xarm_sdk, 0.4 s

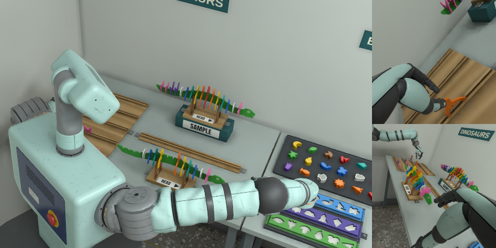R 499 -235 172, -32 32 -89, 41 89 17, 81, tips 13 -10 103, 18 89 104, 3 90 105. L 446 519 111, 0 -1 -100, -93 -36 0, 6, tips 12 -26 105, 13 -53 105, 6 -37 62. Base. Camera -416 -812 1354, 54 53 -65, 74 -67 7
right.set_servo_cartesian([499.4, -234.9, 172.0, 169.2, -24.5, 159.7])
right.set_gripper_position(850)
right.move_thumb(12.6, -10.4, 103.3)
right.move_index(17.8, 89.0, 104.3)
right.move_middle(3.4, 89.6, 105.3)
left.set_servo_cartesian([445.5, 518.8, 111.0, 179.7, -0.7, -68.9])
left.set_gripper_position(66)
left.move_thumb(12.2, -25.9, 104.7)
left.move_index(13.0, -52.9, 105.5)
left.move_middle(5.5, -36.6, 62.0)
base.move(0.0, 0.0, 0.0)

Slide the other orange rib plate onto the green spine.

right.set_servo_cartesian([499.5, -234.9, 172.0, 169.1, -24.5, 159.7])
right.move_thumb(12.6, -10.3, 103.3)
left.set_servo_cartesian([446.9, 536.1, 104.5, 180.2, -0.1, -64.7])
left.move_thumb(12.4, -25.8, 104.6)
left.move_index(13.0, -53.1, 105.5)
left.move_middle(5.5, -36.5, 62.1)
base.move(-0.1, -0.1, 0.0)
